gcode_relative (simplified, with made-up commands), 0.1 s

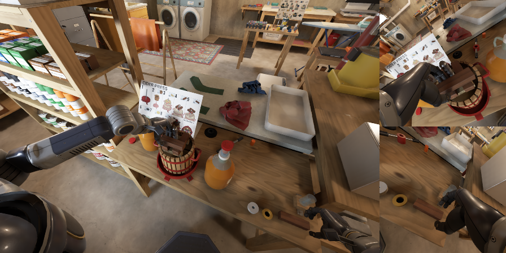R 259 -439 838, 0 13 -99, 96 -27 -4, 44, tips 14 17 124, 24 76 125, 6 76 126, -10 40 66, -21 39 60. L 475 157 1006, -2 -14 -99, -95 30 -3, 37, tips 15 -21 124, 24 -73 126, 6 -73 125, -10 -41 65, -22 -40 59. Base. Camera 111 10 1493, 67 8 -74, 12 -99 0

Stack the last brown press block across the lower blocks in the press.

T1 G91 G1 X3.2 Y-1.6 Z-7.0 A0.0 B0.0 C0.0 S37.5
T1 M100 (thumb) 0.0 5.0 0.0
T1 M100 (index) 0.0 -2.0 0.0
T1 M100 (middle) 0.0 -2.0 0.0
T2 G91 G1 X0.0 Y0.0 Z0.0 A0.0 B0.0 C0.0 S36.8
